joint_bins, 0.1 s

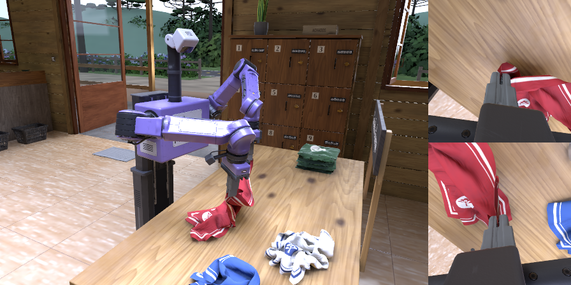R joints 113 45 68 83 -28 -111 5, 541 -248 975, -15 9 -98, 90 -41 -18, 2. L joints 143 8 48 98 -14 -76 127, 449 13 1003, 0 0 -100, 76 -65 0, 2. Torso joints 697. Base. Camera 1024 -1007 1414, -57 77 -29, 80 60 2

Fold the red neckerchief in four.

134 125 129 131 129 126 128 0 134 133 124 130 133 123 131 0 128 128 128 128
